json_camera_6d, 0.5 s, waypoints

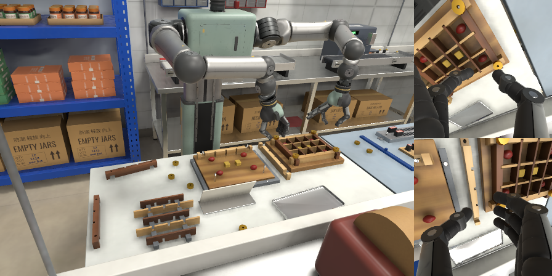R 286 -18 1172, 29 77 57, 91 -41 9, 32, tips 0 -26 145, 23 24 147, 0 24 147, -23 24 147. L 557 -71 1242, -5 86 50, 94 21 -28, 28, tips 0 24 145, 23 -101 131, 0 -22 147, -23 -103 129. Base. Camera 713, 4 -86 -50
{"right": {"position": [0.286, -0.018, 1.172], "rotation": [-0.307, -0.487, 0.817, 0.906, -0.413, 0.094], "gripper": 0.032, "thumb": [0.000, -0.026, 0.145], "index": [0.023, 0.024, 0.147], "middle": [0.000, 0.024, 0.147], "ring": [-0.023, 0.024, 0.147]}, "left": {"position": [0.557, -0.071, 1.242], "rotation": [0.350, -0.456, 0.818, 0.936, 0.214, -0.281], "gripper": 0.028, "thumb": [0.000, 0.024, 0.145], "index": [0.023, -0.101, 0.131], "middle": [0.000, -0.022, 0.147], "ring": [-0.023, -0.103, 0.129]}, "base": [0.000, 0.000, 0.000]}

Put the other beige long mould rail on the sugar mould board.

{"right": {"position": [0.288, -0.018, 1.173], "rotation": [-0.308, -0.488, 0.817, 0.906, -0.411, 0.096], "gripper": 0.032, "thumb": [0.000, -0.026, 0.145], "index": [0.023, 0.024, 0.147], "middle": [0.000, 0.024, 0.147], "ring": [-0.023, 0.023, 0.147]}, "left": {"position": [0.559, -0.070, 1.243], "rotation": [0.349, -0.456, 0.819, 0.936, 0.216, -0.279], "gripper": 0.028, "thumb": [0.000, 0.024, 0.144], "index": [0.023, -0.103, 0.128], "middle": [0.000, -0.022, 0.147], "ring": [-0.023, -0.103, 0.129]}, "base": [0.001, 0.013, 0.001]}
